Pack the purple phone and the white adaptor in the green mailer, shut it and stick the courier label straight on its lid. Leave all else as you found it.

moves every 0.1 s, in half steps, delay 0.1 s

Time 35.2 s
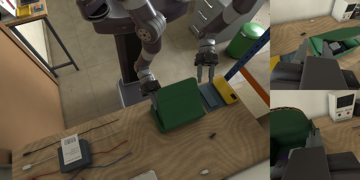C564 R525673308532511406405504468002e514599359 L579659334488538408402509517038e596570379

L501494463524514522506
L498492461526514523500
L496492460525514525500
L496494460523512524500
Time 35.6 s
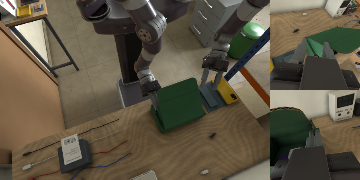C564 R525673308532511406405504468002e514599359 L580659326470550419405489528044e597561374

L494494459524512522505
L496492460523514524500
L497492458525514525503
L496494460525514525500
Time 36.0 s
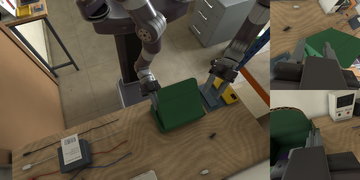C564 R525673308532511406405504468002e514599359 L580658317453556432412467533049e597558368

L496492460523512524503
L495490462523512524500
L495492462524512522503
L495492462524512522500
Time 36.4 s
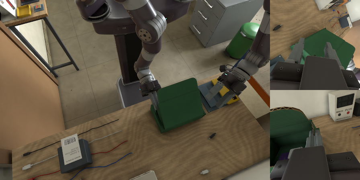C564 R525673308532511406405504468002e514599359 L580656308437557447423445533055e597561361

L493494465523512524503
L492498471523512524500
L480516483521510520520
L461546495512504512500
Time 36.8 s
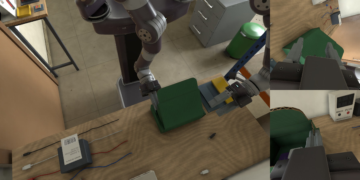C564 R525673308532511406405504468002e514598359 L579656300423552465438427529061e597572355

L446566504502500504513
L440570510
L443562512
L446552507
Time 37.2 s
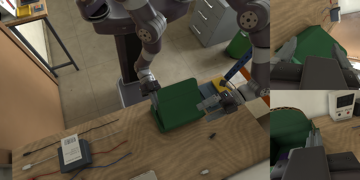C564 R525673308532511406405504468002e514599359 L569668299419550470442423526094e593584352

L453540500
L463530499
L471522501
L479514504
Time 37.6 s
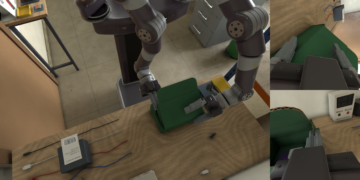C564 R524673308532511406405504469002e514599359 L560678299419550469442423527094e588590350

R500498500497500501528 L486508503
hold
L495500504
hold
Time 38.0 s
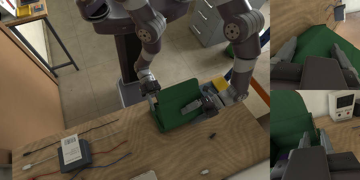C564 R525673308532510406405504468030e514599359 L558680299419550469442423526094e587592350

R494492510500496500500
R488480528500488500500
R483470536502480501500
R476466532506476506497
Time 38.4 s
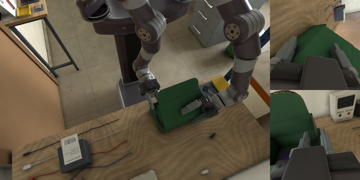C564 R524671311535510407406503465030e513598359 L558680299419550469442423526094e587592350

R473468517509474512500
R472474497511474516496
R469478486515476518491
R469478481516478519500
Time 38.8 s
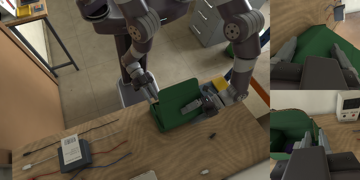C564 R519665314550521416414499448023e505588349 L558680299419550469442423526094e587592350

R473476483516476519495
R475474487515476521500
R479470492518480520497
R485462493524490519500
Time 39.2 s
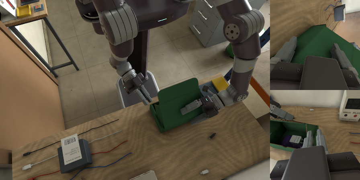C564 R513661311558538429425493435013e488573334 L557680299419550469442423526094e587592350

R493454496526498518500
R502450501528502519500
R506448506530502520496
R506448509531504519500
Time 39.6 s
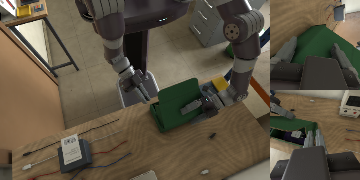C564 R512652309554559440428495431010e484549336 L557680299419550469442423526094e587592350

R513452513529504518495
R527456521523502516500
R547466534518500513500
R570484547
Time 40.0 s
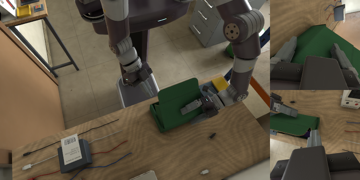C564 R515642312544576452427499432000e486529347 L557680299419550469442423526094e587592350

R583494556505498503500
R587498560503496502500
R586500559502494501500
R584502558
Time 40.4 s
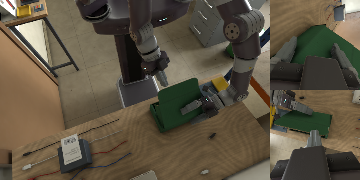C564 R532640323541580456427499431000e497526359 L557680299419550469442423526094e587592350

R574500552503496499500
R557500542503496499500
R535500526
R516498512
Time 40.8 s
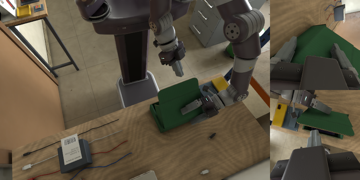C564 R548641334541581458429499429000e506527368 L558680299419550469442423526094e587592350

hold
hold
hold
hold
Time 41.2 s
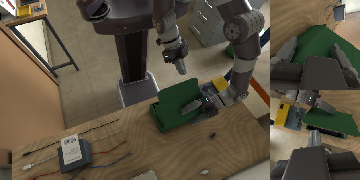C564 R550641336542581458430500429000e507527369 L557680299419550469442423526094e587592350

hold
R497498501
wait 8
R508512486
R518524474500498500500
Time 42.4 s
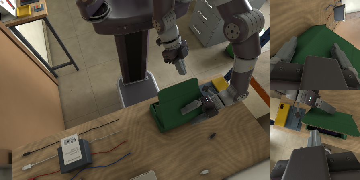C564 R550641335542581458430500429000e507527369 L557680299419550469442423526094e587592350

R517526475
R511520486
R503518499
R495516511
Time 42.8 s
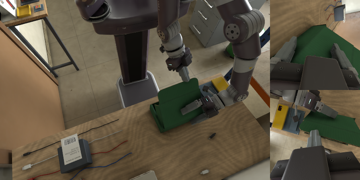C564 R554647331542581459430500428000e511533364 L558680299419550469442423526094e587592350

R492520516
R492522516
R493522515
R493524512498500499500
